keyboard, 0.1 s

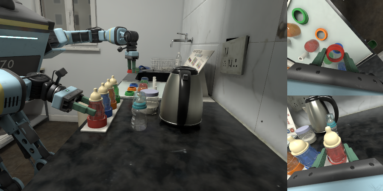R -159 210 555, 94 35 -6, -6 0 -100, 55. L -74 154 1129, 2 100 0, -45 1 89, 56. Base. Camera 276, 1 27 96, 100 -3 0

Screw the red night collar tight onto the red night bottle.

R> x10 L> a3 r4 s24 q2 x11
